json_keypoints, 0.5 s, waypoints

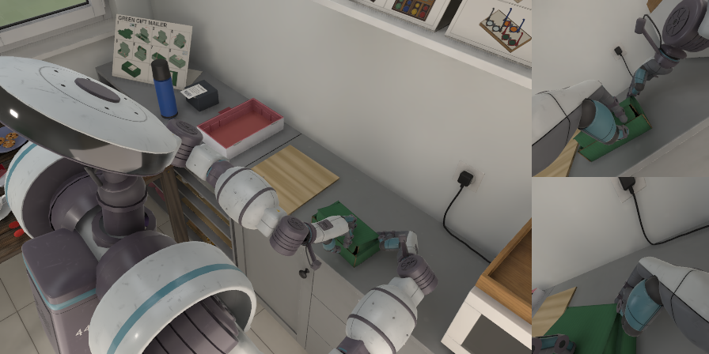R 759 -74 848, -2 87 -49, 98 -9 -19, 0, tips 30 54 100, 26 60 154, 9 54 93. L 615 -26 881, 36 -2 -93, -93 7 -37, 29, tips 25 -45 153, 33 -72 156, 6 -117 154. Base. Camera -77 -515 1958, 46 56 -69, 77 -64 -1
{"right": {"points": [761.2, -178.5, 906.7, 749.5, -73.3, 849.4, 769.1, -75.1, 845.6], "thumb": [29.6, 54.2, 99.9], "index": [25.8, 60.2, 153.7], "middle": [8.9, 54.0, 92.8]}, "left": {"points": [571.1, -23.6, 992.5, 592.0, -24.5, 871.8, 637.7, -27.9, 889.8], "thumb": [24.5, -45.3, 153.4], "index": [32.6, -72.5, 155.6], "middle": [6.2, -117.5, 153.7]}, "base": [0.0, 0.0, 0.000]}

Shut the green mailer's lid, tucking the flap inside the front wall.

{"right": {"points": [761.2, -178.6, 906.2, 749.5, -73.4, 848.8, 769.1, -75.1, 845.1], "thumb": [29.2, 54.7, 99.7], "index": [25.9, 61.2, 153.7], "middle": [8.7, 53.8, 93.1]}, "left": {"points": [602.9, -15.2, 1000.5, 588.2, -13.8, 879.9, 626.4, -16.5, 881.3], "thumb": [24.0, -45.5, 153.7], "index": [29.6, -68.9, 154.6], "middle": [7.4, -100.9, 154.9]}}
